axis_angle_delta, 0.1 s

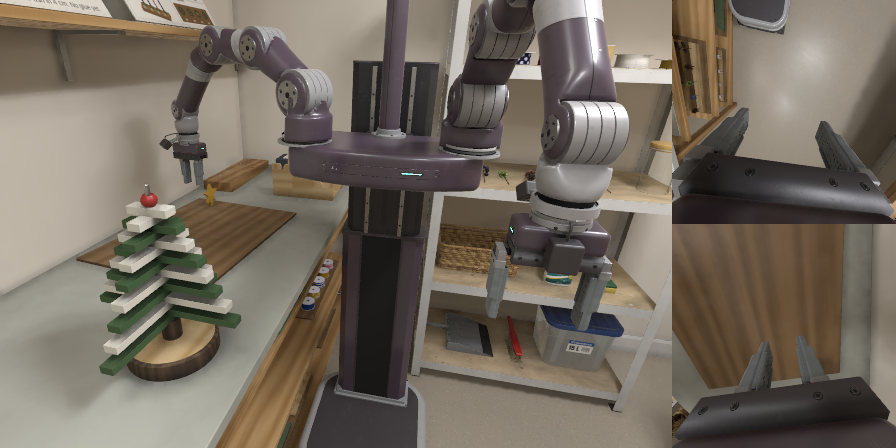R -151 -636 150, 1 1 -100, -10 -99 -1, 36. L 498 245 240, 0 0 -100, 0 100 0, 94. Base. Camera 957 77 531, -90 -19 -39, -21 98 2

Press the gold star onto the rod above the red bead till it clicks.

right position: -3.3 -1.8 -1.5; rotation: -0.56 0.67 -0.49 0.8
left position: 0.0 0.0 0.0; rotation: 0.34 -0.94 0.08 0.1
base: 0.0 0.0 0.0
